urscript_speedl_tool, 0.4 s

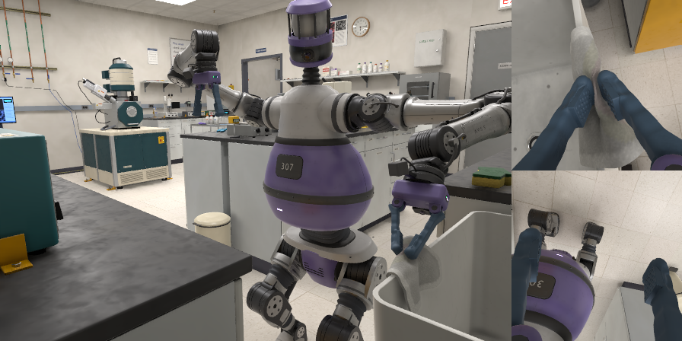R -149 24 1110, 0 100 0, -71 0 71, 100. L 252 251 574, -41 79 -46, -74 1 67, 5. Camera 1130, 0 19 98, 100 2 0

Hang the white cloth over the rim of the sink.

speedl(in_tool([0.000, 0.000, 0.000, 0.00, 0.00, 0.00]), a=5) # right
rq_move(0) # right
speedl(in_tool([-0.002, 0.009, 0.000, 0.00, 0.00, 0.00]), a=5) # left
rq_move(209) # left
